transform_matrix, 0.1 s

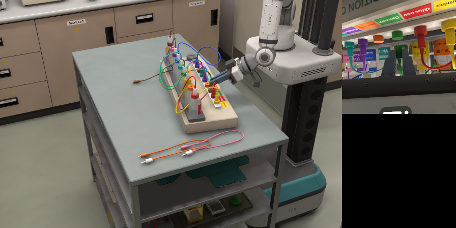R 482 189 110, 73 -44 -53, 51 86 0, 12. Base. Camera 1173 1487 924, -30 -78 -55, -92 38 -3
matrix: -0.456 0.514 0.727 0.482 0.272 0.858 -0.436 0.189 -0.848 -0.001 -0.531 0.110; gripper: 0.012
base: 0.000 0.000 0.000

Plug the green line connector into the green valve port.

matrix: -0.448 0.514 0.731 0.481 0.271 0.858 -0.437 0.188 -0.852 0.002 -0.524 0.107; gripper: 0.000
